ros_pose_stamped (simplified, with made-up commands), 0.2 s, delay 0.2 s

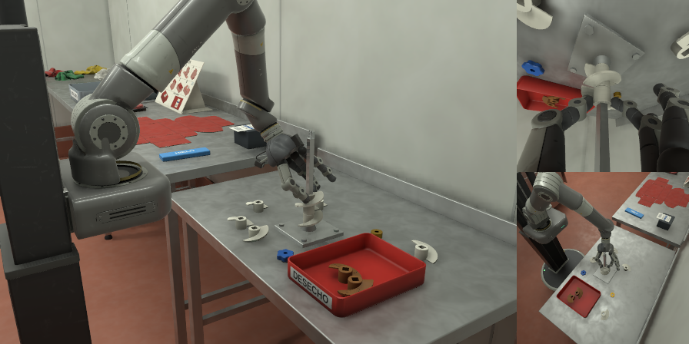R 588 34 123, 30 -51 -81, 89 46 4, 28, tips 0 -28 176, 30 94 176, 0 23 178, -30 95 176. Camera -141 -956 610, 47 82 -33, 86 -50 -1
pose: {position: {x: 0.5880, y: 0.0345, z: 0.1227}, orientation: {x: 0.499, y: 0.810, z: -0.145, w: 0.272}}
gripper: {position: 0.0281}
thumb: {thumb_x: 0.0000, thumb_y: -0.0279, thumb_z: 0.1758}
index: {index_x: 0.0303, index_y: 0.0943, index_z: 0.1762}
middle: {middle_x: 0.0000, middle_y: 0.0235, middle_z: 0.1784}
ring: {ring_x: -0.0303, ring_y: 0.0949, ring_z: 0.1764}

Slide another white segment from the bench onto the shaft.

pose: {position: {x: 0.5882, y: 0.0345, z: 0.1228}, orientation: {x: 0.499, y: 0.810, z: -0.145, w: 0.272}}
gripper: {position: 0.0441}
thumb: {thumb_x: 0.0000, thumb_y: -0.0361, thumb_z: 0.1758}
index: {index_x: 0.0303, index_y: 0.1083, index_z: 0.1692}
middle: {middle_x: 0.0000, middle_y: 0.0324, middle_z: 0.1784}
ring: {ring_x: -0.0303, ring_y: 0.1074, ring_z: 0.1699}
